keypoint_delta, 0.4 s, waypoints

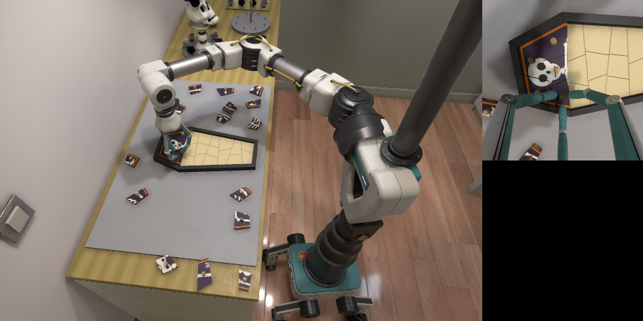R -239 860 679, 0 100 0, 75 0 -67, 25, tips 0 -19 200, 17 10 199, -16 10 199. Base. Camera 920, 0 80 60, 100 1 0

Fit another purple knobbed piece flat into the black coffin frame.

R500512500506501494493501506t500505500i496498500m503498500 B500500500
